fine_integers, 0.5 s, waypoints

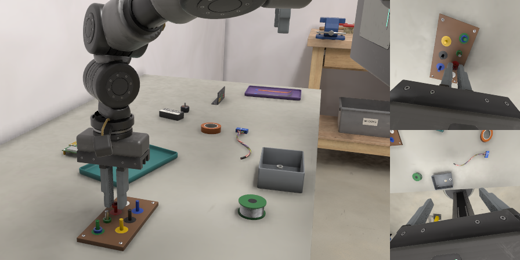R 317 -12 312, 0 0 -100, 0 -100 0, 110. L 595 273 32, 0 0 -100, 99 -10 0, 13. Camera 391 913 393, 10 -94 -33, -99 -12 2
31688,-1212,31182,31413,-18,-2,11000,59494,27303,3207,-23333,-21015,-68,1284

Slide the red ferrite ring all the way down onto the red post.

31685,-1200,31182,31409,-22,-3,11000,59518,27296,2146,-23340,-21026,-85,686
